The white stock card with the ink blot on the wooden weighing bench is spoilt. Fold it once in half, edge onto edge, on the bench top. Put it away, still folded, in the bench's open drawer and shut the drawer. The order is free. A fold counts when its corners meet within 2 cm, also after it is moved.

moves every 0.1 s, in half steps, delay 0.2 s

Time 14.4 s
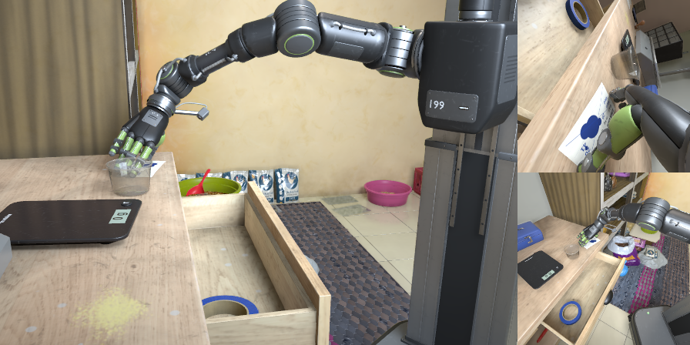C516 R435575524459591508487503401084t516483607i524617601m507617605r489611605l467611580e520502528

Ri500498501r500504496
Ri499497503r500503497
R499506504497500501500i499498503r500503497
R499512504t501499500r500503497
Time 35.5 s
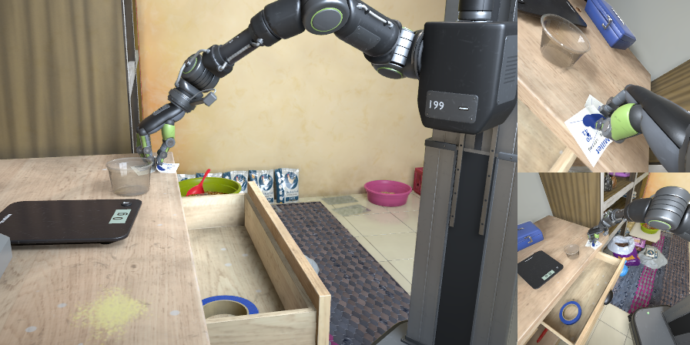C516 R444571525500600500404500471001t517544611i524560612m506562613r489560612l472560599e532490515

R480480479
R487494489
hold
hold
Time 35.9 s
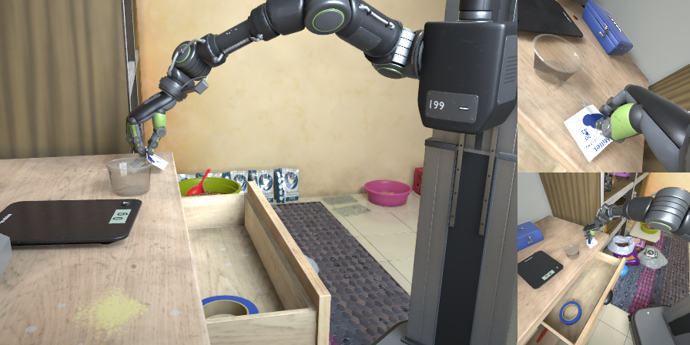C516 R440564520500600500404500471001t517544611i524560612m506562613r489559612l472560599e532490514

hold
R501502503
R501500503500498500500
R499488504500488500500
R494474504500478500500
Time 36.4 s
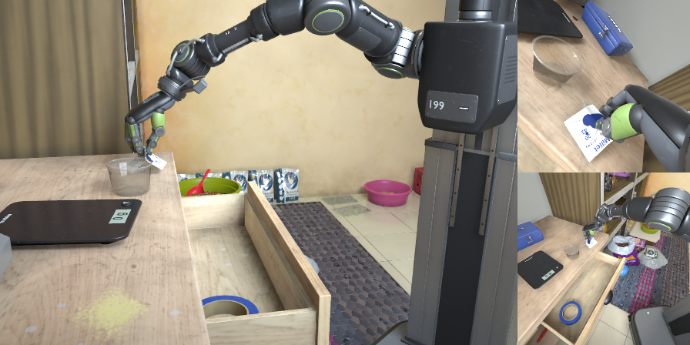C516 R440564520500600500404500471001t517544611i524560612m506562613r489559612l472560599e532490514

R492470503500474500500
R495472502500474500500
R497484503500484500500
hold
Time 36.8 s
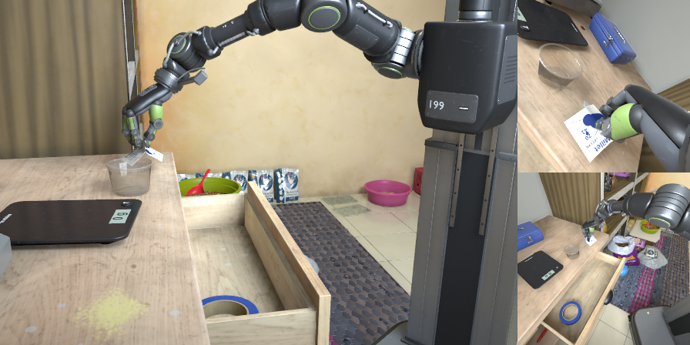C516 R439560520500600500409500458001t517544611i524560612m506562613r489559612l472560599e531489517

R501502503
hold
hold
R521504508502500490500
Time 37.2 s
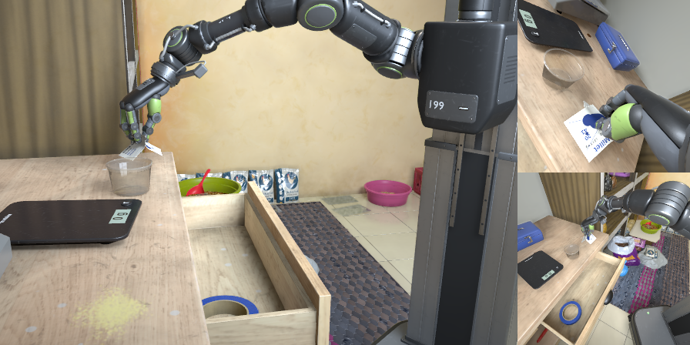C516 R439557520500600500412500452001t517544611i524560612m506562613r489559612l472560599e530488519

R543506512506500479500
R558506512511498470500
R563508514513498466500
R567510515514498465500
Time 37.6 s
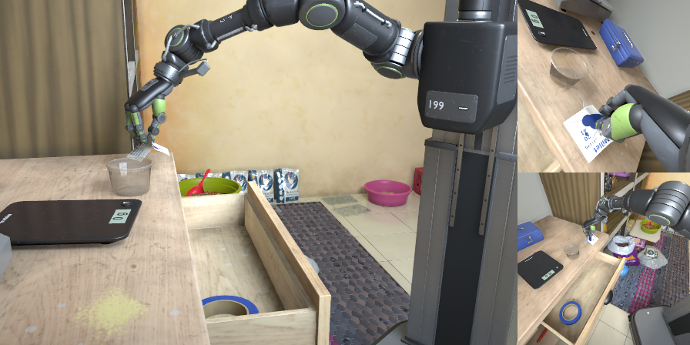C516 R443558521507600502413507452001t517544611i524560612m506562613r489559612l472560599e531488518

R564514516513498466500
R547524512510498474500
R527536508506500483500
R505542504
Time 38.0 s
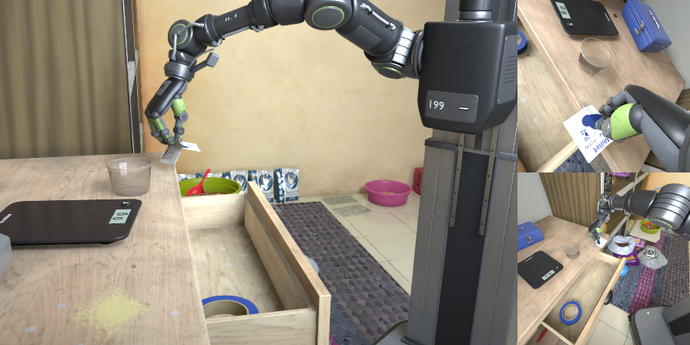C516 R457559523530595512418532453001t517544611i524560612m506562613r489559612l472560599e533488514

R491538501499500502500
R481524499497500507500
R477510498496500509500
R475502499498500512500
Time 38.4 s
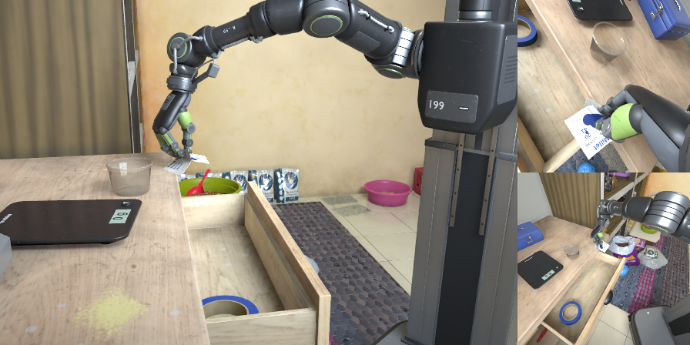C516 R460567523537592514420539454001t517544611i524560612m506562613r489559612l472560599e532492513

R473500498497500514500
R475502499496500516500
R475502497496500516500
R477500500495500519500
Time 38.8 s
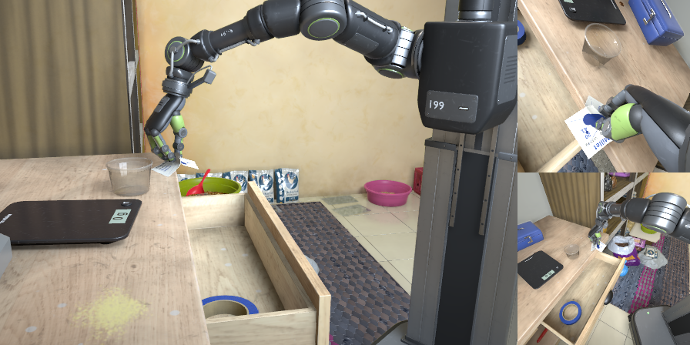C516 R454568522529595513418531453001t517544611i524560612m506562613r489559612l472560599e531493514

R477500500494500521500
R477502500494500521500
R477502500494500521500
R477504500494500521500
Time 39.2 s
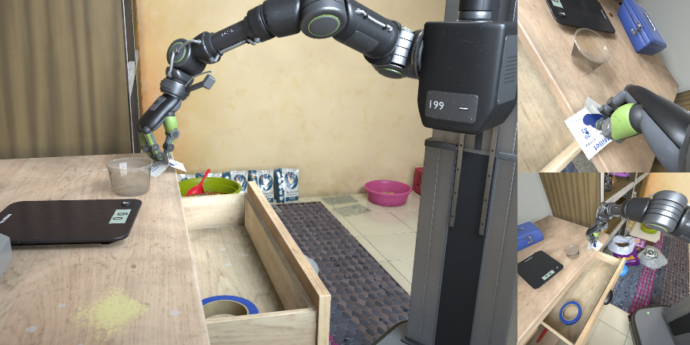C516 R449567521518598510415520452001t517544611i524560612m506562613r489559612l472560599e531492515

R477504500494500521500e503496499
R477502500495500518500
R477496498497500514500
R482484497495500518500
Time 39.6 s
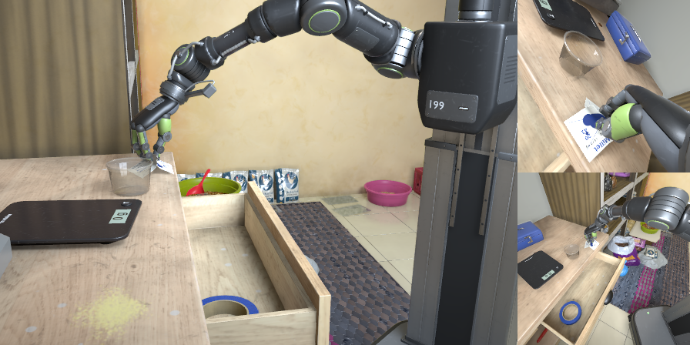C516 R443568520500600505413503451001t517544611i524560612m506562613r489559612l472560599e531490516

R487472499493500523500
R493462502492500527500
R497462503494500526500
R500476504496500516500
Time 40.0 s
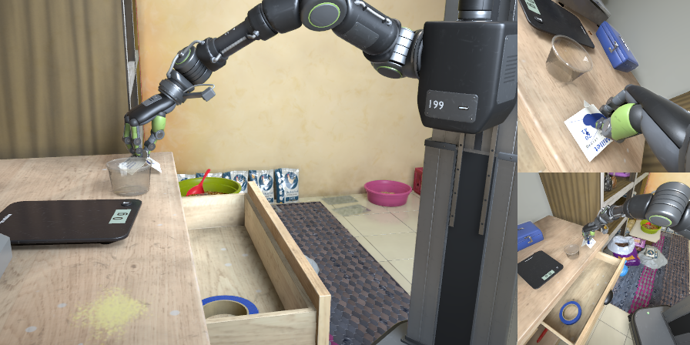C516 R438564519487599502413489452001t517544611i524560612m506562613r489559612l472560599e531488518

hold
hold
hold
hold
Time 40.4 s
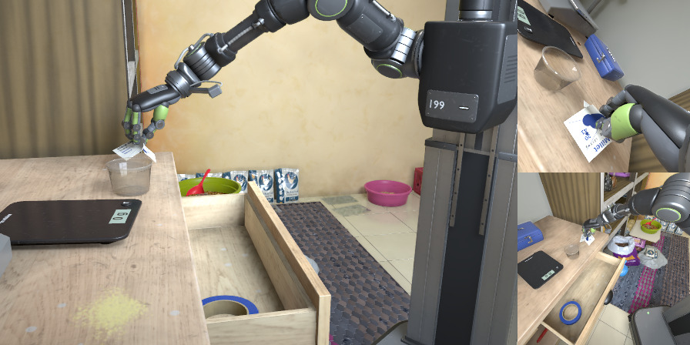C516 R438558519474597499415477452001t517544611i524560612m506562613r489559612l472560599e534484518

hold
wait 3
R499504502498500512500
R497508501493500523500
R497510503492500531500
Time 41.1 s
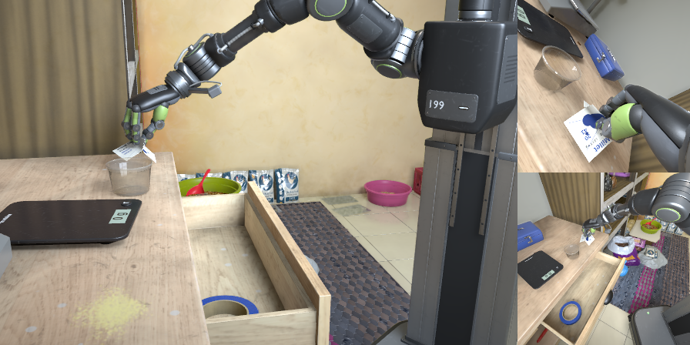C516 R438558519475597499415477452001t517544611i524560612m506562613r489559612l472560599e534484518

R495510502491500535500
R493510502491500535500
R492512503491500535500
R492512503490500537500
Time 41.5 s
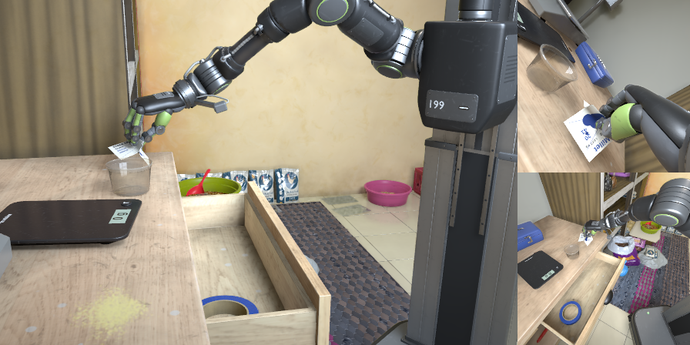C516 R437559519455589494422458454001t517544611i524560612m506562613r489559612l472560599e534487515

R494510504490500537500
R496510505492500533500
R502510505492500527500
R514510508
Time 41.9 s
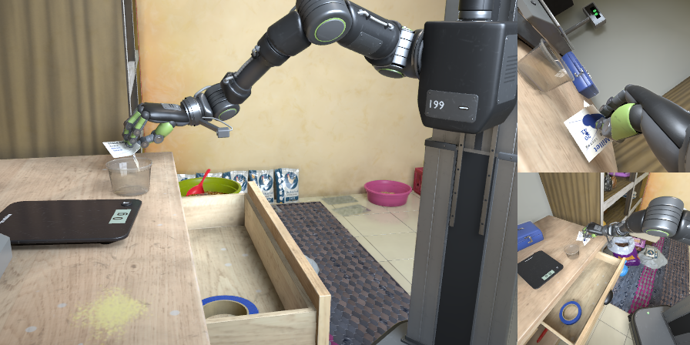C516 R435561519433574488436436457001t517544611i524560612m506562613r489559612l472560599e531496512

R527512508
R533512508501500498500
R533512508501500496500
R529514509502500490500
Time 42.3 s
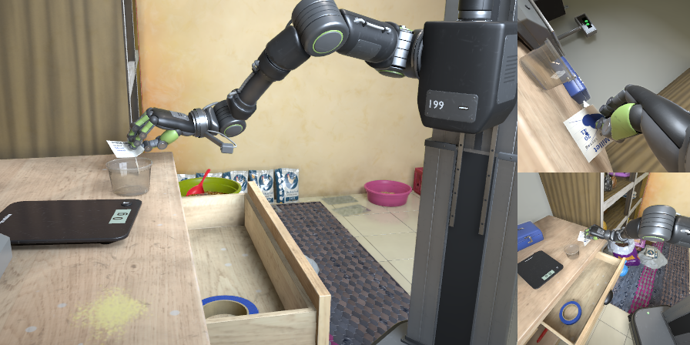C516 R437563519425565486445427459001t517544611i524560612m506562613r489559612l472560599e530500511

R525518507503500482500
R521522506506500472500
R515520506508500467500
R509514504509500465500
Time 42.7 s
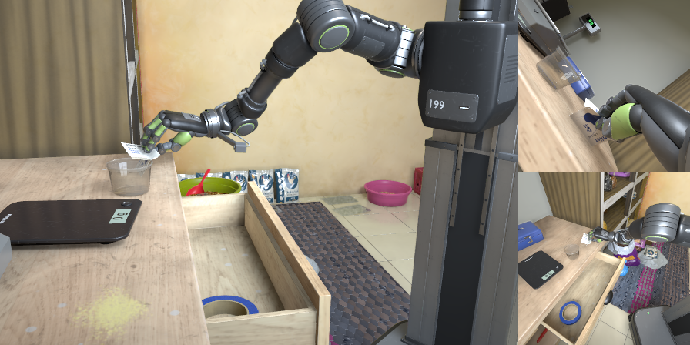C516 R444565521430570488440432458000t517544611i524560612m506562613r489559611l472560599e532498509

R503510503508500462500
R499508502508500462500
R499508504510500463500
R497506501509500465500
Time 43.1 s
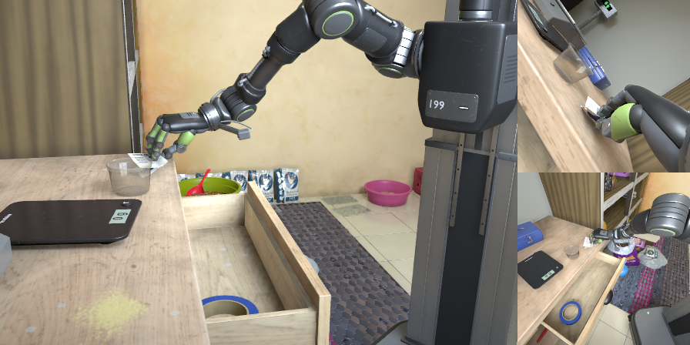C516 R447569521450586492425452454001t517544611i524560612m506562613r489559611l472560599e535491510

R496506500509500465500e500482517
R496506500509498465500
R495506502509498465500
R493506502509500465500
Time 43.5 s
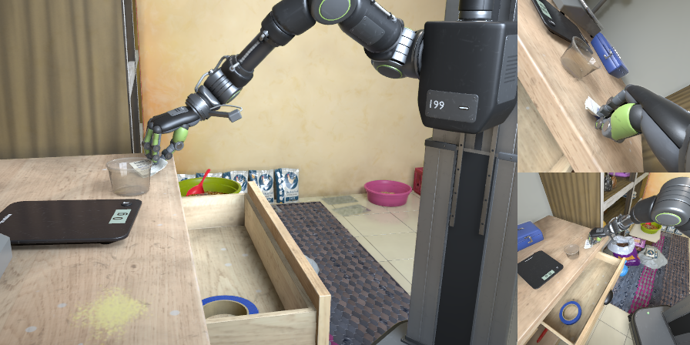C516 R447570521474597498415476452001t517544611i524560612m506562613r489559611l472560599e534485516

R493508502509500465500
R495508502509500465500
R497510503508500467500
R499508504506500479500
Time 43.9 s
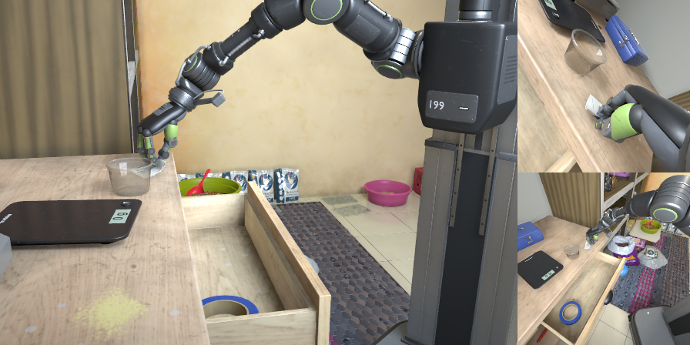C516 R446571521499600505413502451001t517544611i524560612m506562613r489559611l472560599e531486519

hold
hold
hold
R501498503496500509500
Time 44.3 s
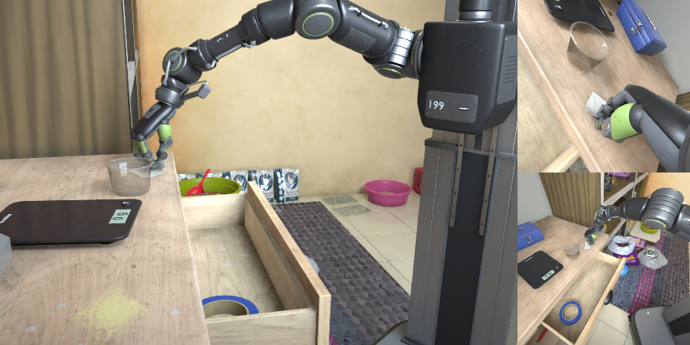C516 R446572521515598509414517452001t517544611i524560612m506562613r489558611l472560599e528492519

R503492503494500521500
R503486503491500529500
R505484504493500529500
R504486506493500529500
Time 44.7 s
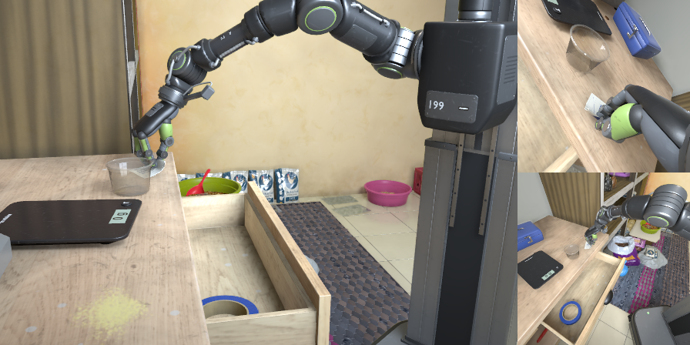C516 R446571521510599508414512451001t517544611i524560612m506562613r489558611l472560599e530489519

R502488505493500529500
R502488505493500529500
R503486503493500529500
R501484503491500529500
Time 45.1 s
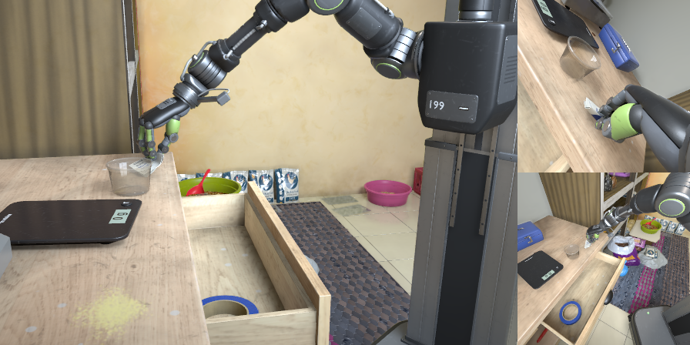C516 R446567521485599501414487451000t517544611i524560612m506562613r489559611l472560599e533481522

R499484504491500529500
R498486506494500528500
R498488506494500526500
R499494504496500516500
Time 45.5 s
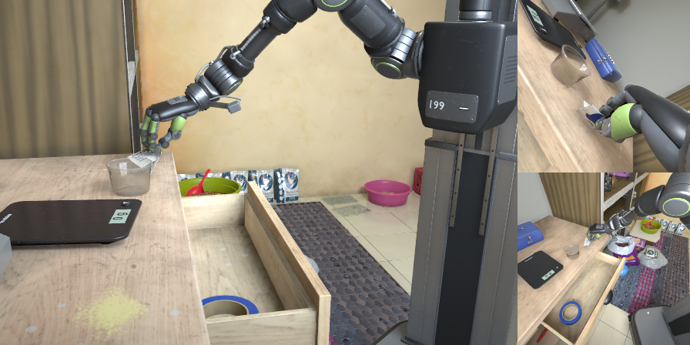C516 R445563521464593496419466453000t517544611i524560612m506562613r489559611l472560599e536480519

hold
hold
hold
hold
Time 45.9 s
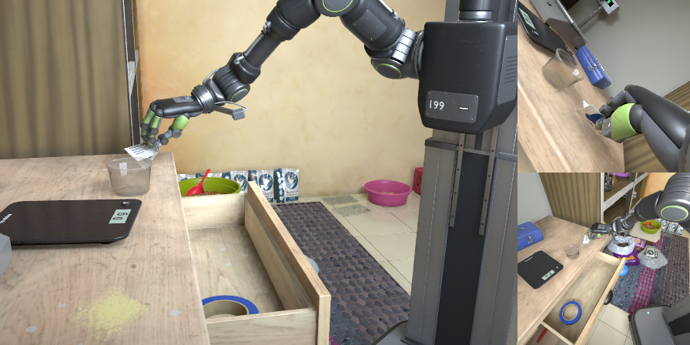C516 R445561521453588494423456454000t517544611i524560612m506562613r489559611l472560599e536482517

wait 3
R503498503502500490500
R509498504504500478500
R513496505507500471500
R515496506508500467500
R515494506509500465500
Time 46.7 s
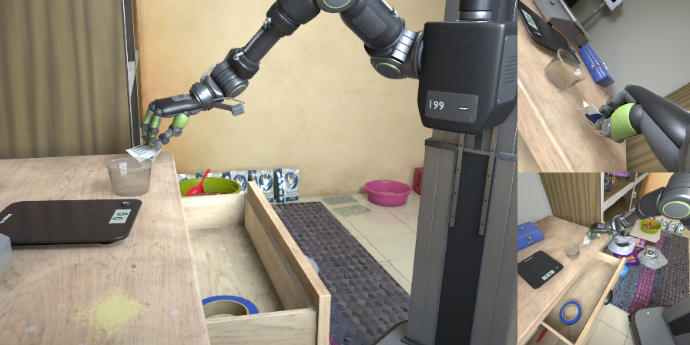C516 R446561521457590494421460453000t517544611i524560612m506562613r489559611l472560599e537479518

R515494506509500465500
R515496506508500467500
R519500507508500467500
R525504507509500465500
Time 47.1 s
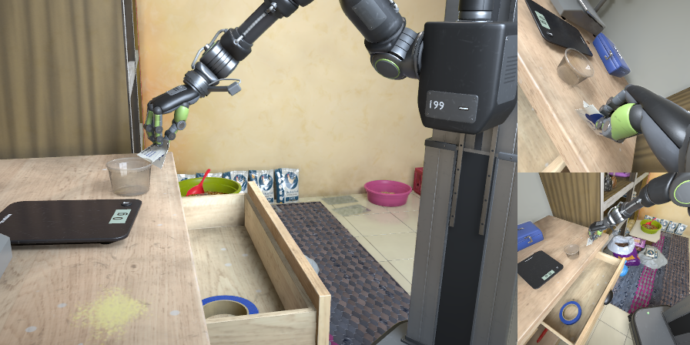C516 R450559521484599501414486452000t517544611i524560612m506562613r489559611l472560599e538473526

R529506509510500463500
R531506510510500463500
R531506510509500465500
R527510508508500467500
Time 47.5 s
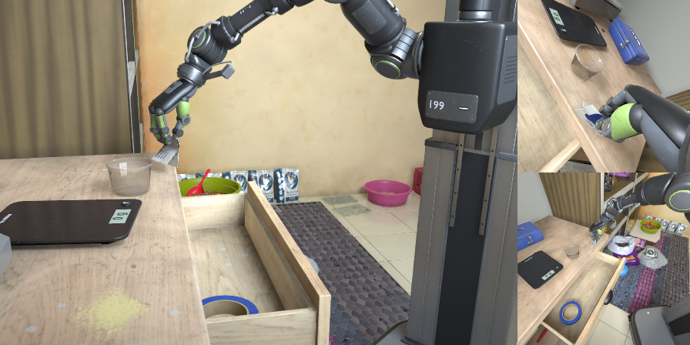C516 R455559522509599507413511451000t517544611i524560612m506562613r489559611l472560599e538477520

R521516508507500471500
R510532506503500482500
R499542504
R487536501498500506500
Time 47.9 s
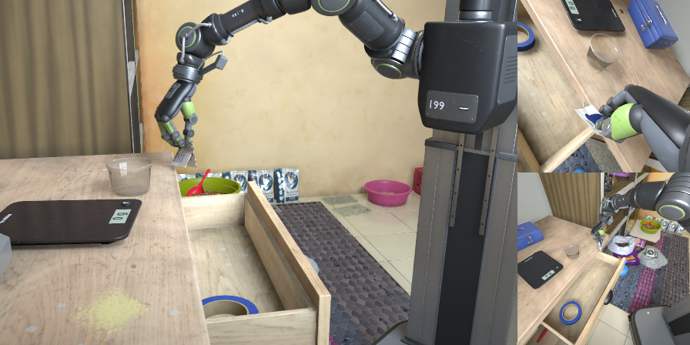C516 R461561524532594514419535453000t517544611i524560612m506562613r489559611l472560599e535482518

R477520498498500512500
R474508496497500514500
R471504497497500514500
R470502499496500516500e496504500
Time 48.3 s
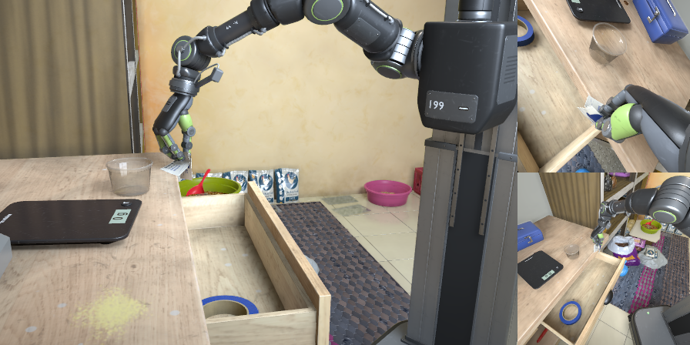C516 R459567523531594513419534453000t517544611i524560612m506562613r489559611l472560599e532486518

R473504498495500518500
R473504498494500521500
R475506499493500523500
R473506498493500525500
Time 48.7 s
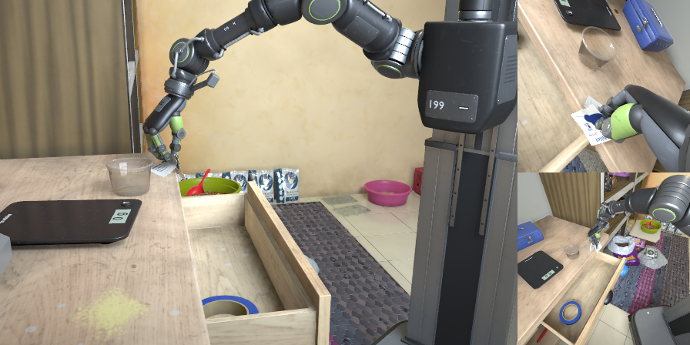C516 R453568522521597511415523452000t517544611i524560612m506562613r489559611l472560599e531485520

R473506498492500527500
R475510499492500527500
R477512500494500528500
R480516501494500526500
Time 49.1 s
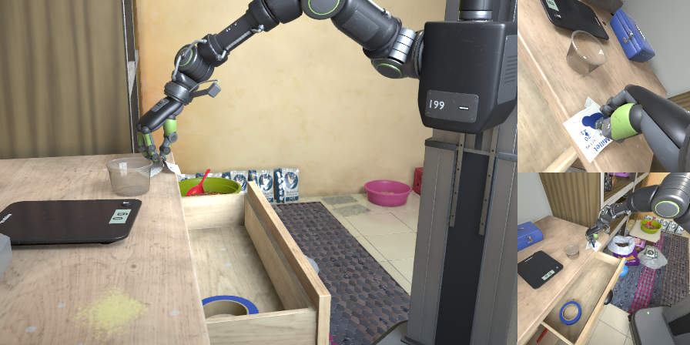C516 R446569521503600506413505451001t517544611i524560612m506562613r489559612l472560599e531483524

R485516501493500523500e490498532
R491512501496500516500e493502519
hold
hold
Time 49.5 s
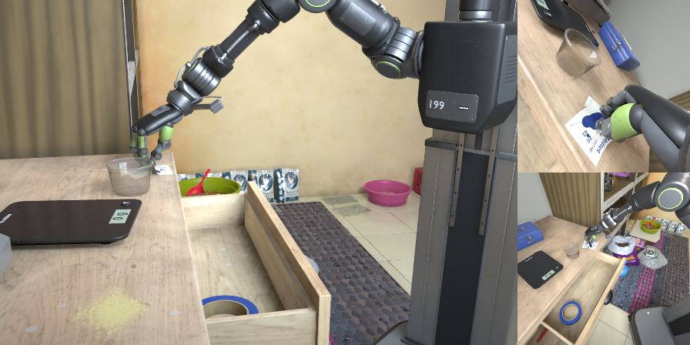C516 R441571520484599501414487452001t517544611i524560612m506562613r489559612l472560599e529481532

R499500502
R501488503500500494500
R503474503502500490500
R504466506501500496500
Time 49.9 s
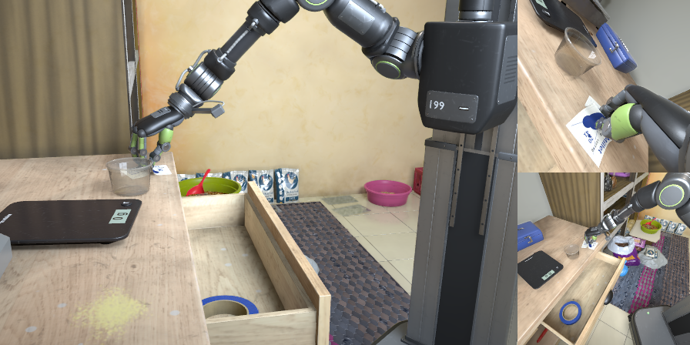C516 R441571520481598501414484452001t517544611i524560612m506562613r489559612l472560599e528481533

R507464505499500504500
R509466505496500509500
R507470505498500512500
R505484504499500508500e509486504
